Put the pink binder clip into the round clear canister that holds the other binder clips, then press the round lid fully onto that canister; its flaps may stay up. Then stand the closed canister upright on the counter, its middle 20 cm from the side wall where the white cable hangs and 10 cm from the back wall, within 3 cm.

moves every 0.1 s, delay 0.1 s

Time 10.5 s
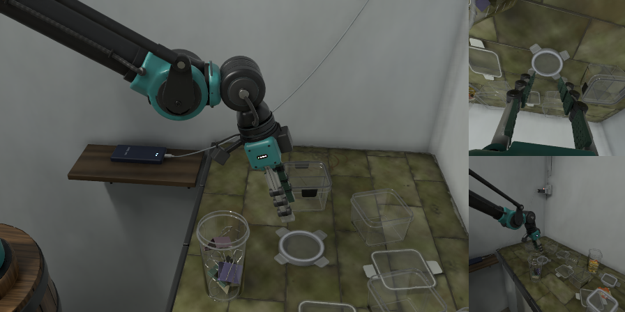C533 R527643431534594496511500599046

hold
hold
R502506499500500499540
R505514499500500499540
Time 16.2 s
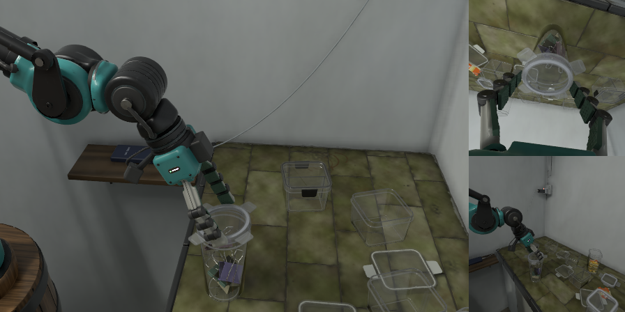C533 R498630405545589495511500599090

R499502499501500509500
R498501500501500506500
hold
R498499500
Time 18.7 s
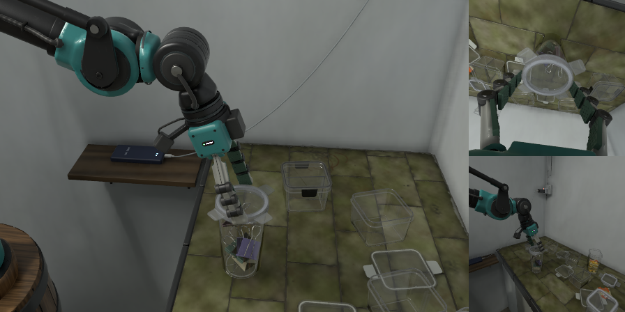C533 R508624414533594496511501599090

R539481531501497499500
R540482530500497499500
R540483530500498499500
R540484530501498499500
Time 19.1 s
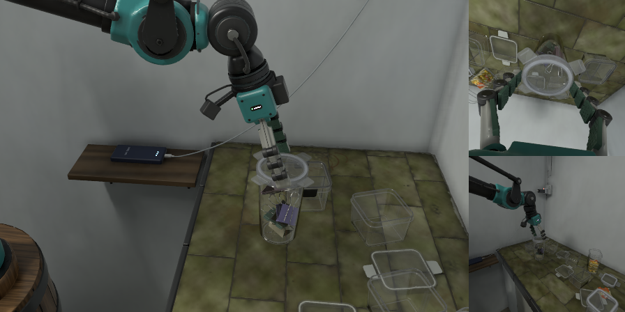C533 R526617427534594497508501600090

R541485529501497499500
R542486529
R542487529500498499500
R543488528500497499500
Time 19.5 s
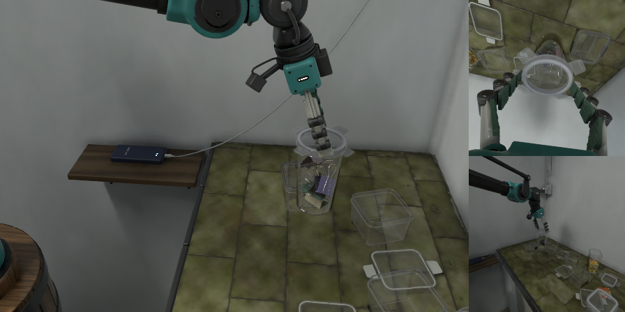C533 R544611441534594498504500600090

R544489527501497499500
R544491526501498499500
R544494526500498499500
R545497526500497499500
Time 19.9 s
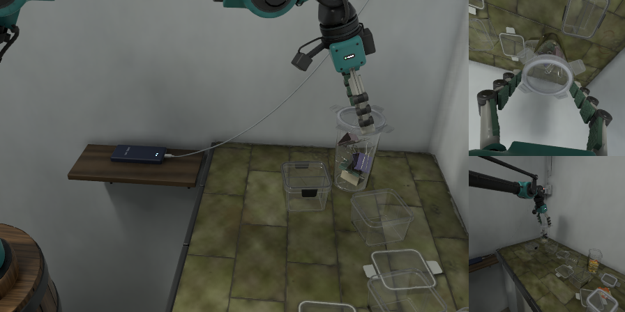C533 R564607453534594499501500600090

R546501524
R546506521501498499500
R544515519501497499500
R541523517
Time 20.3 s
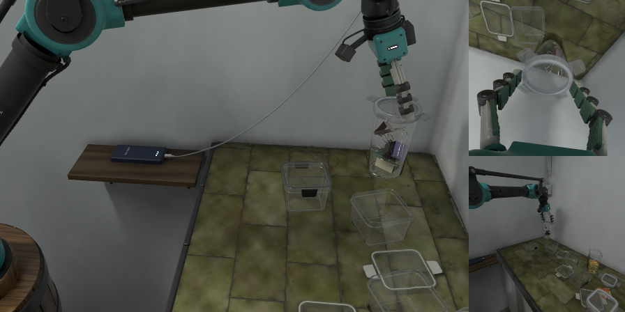C533 R584608464533594500498500600090

R533532512500498499500
R523538507
R513536503500499499500
R505529501
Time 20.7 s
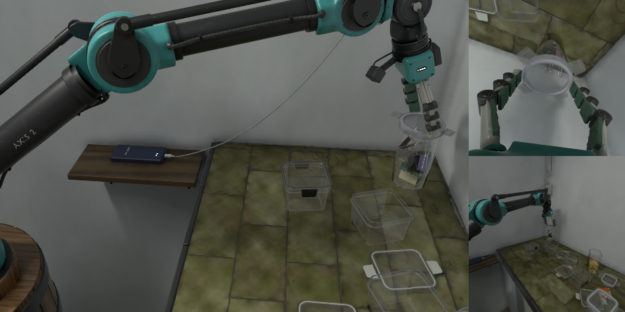C533 R599622470534594502495500600090

R500518499
R499509499
R498503499
hold
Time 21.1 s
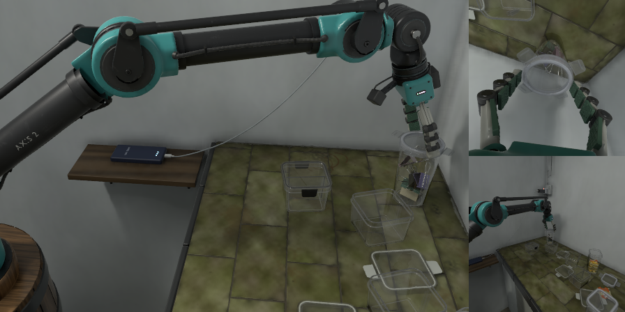C533 R601632470534594502494500600090

hold
hold
R499498499500500500500
hold
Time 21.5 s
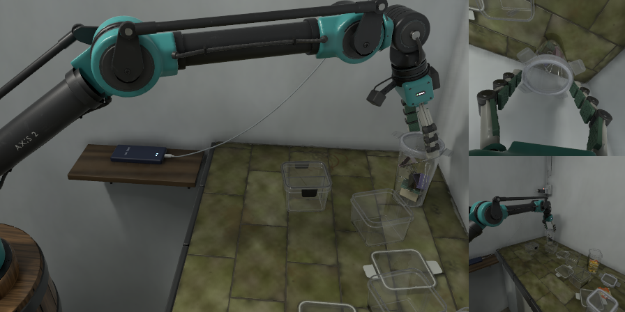C533 R601632470534594502494500600090

hold
hold
hold
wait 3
R499498500500500500515
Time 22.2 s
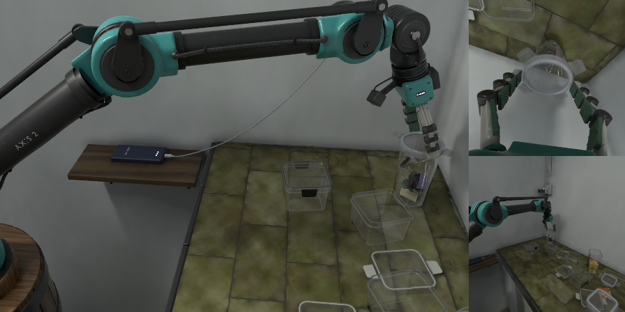C533 R601632470534594502494500600090

hold
hold
hold
R499498499
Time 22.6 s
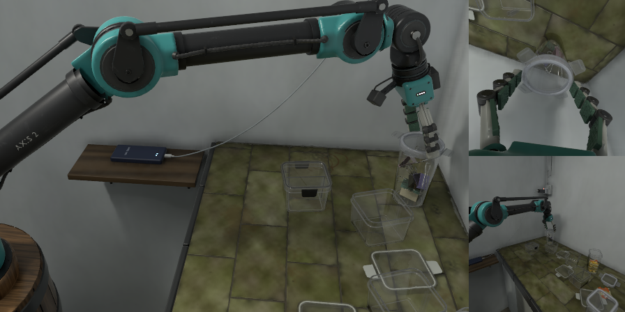C533 R601633470534594502494500600093

hold
hold
hold
R498496500
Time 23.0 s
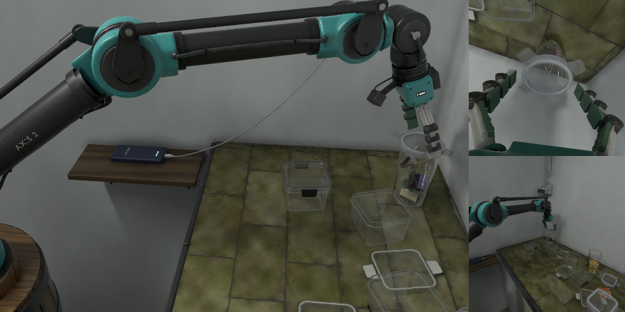C533 R601632470534594502494500600105

R494488499
R490477499
R484466498
R477461497
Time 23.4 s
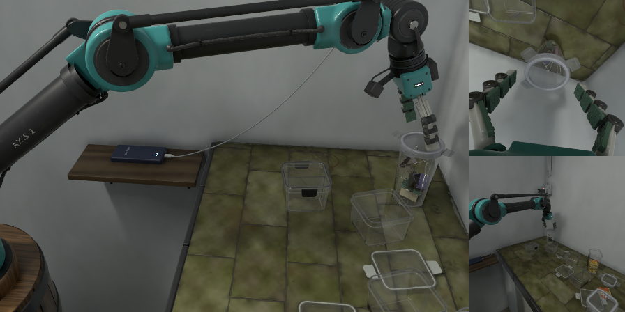C533 R598626470534594502494500600105

R470462494
R467467493
R472476494
R481484496
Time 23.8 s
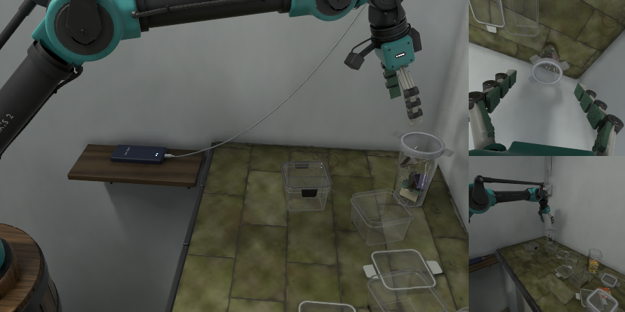C533 R586611468535594502494500600105

R490492498
hold
hold
hold
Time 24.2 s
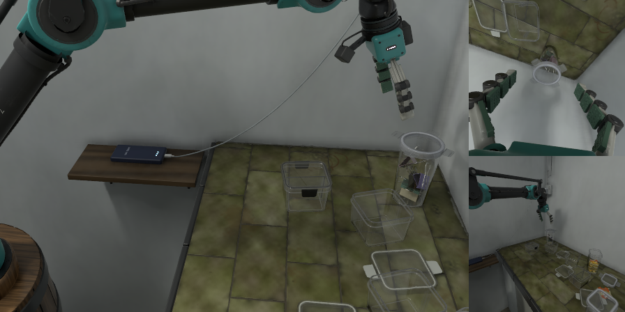C533 R582609467534594502494500600105

hold
hold
hold
hold
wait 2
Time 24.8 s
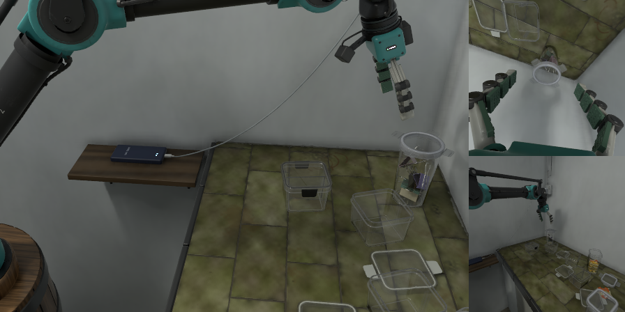C533 R582609467534594502494500600105

hold
hold
hold
hold
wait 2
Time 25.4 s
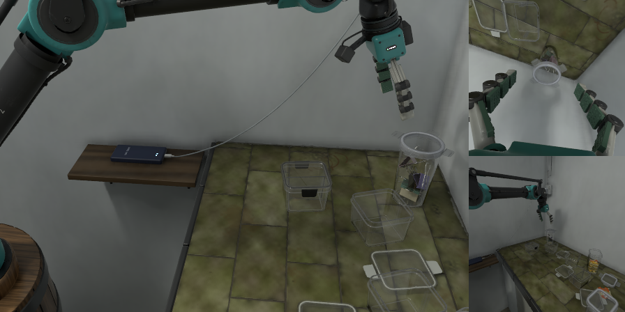C533 R582609467534594502494500600105

done
